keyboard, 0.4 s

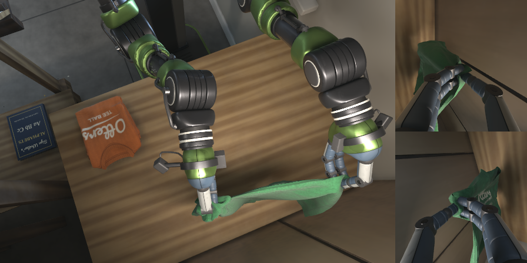R 21 541 -42, 16 74 -65, -1 66 75, 0, tips 0 -11 145, 12 2 147, -12 3 146. L 293 523 4, 17 75 -64, 36 -66 -67, 0, tips 0 6 146, 12 -3 148, -12 -4 147. Base. Camera 973, 0 98 19, 100 0 0

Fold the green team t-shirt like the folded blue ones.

R> a2 f16 w16 e1 l1 L> a3 f18 w17 q1 l1
